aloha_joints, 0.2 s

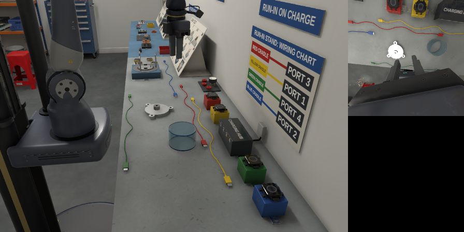R joints -17 15 85 0 81 -8, 434 112 1114, -1 0 -100, 41 -91 0, 34. Torso joints 508. Base. Camera 305 -850 1379, 11 87 -47, 99 -13 0
[-0.289, 0.259, 1.476, 0.003, 1.411, -0.134, 0.31, 0.508, 0.000, 0.000, 0.000]

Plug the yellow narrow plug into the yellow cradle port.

[-0.334, 0.331, 1.463, 0.001, 1.354, -0.237, 0.24, 0.508, 0.000, 0.000, 0.000]
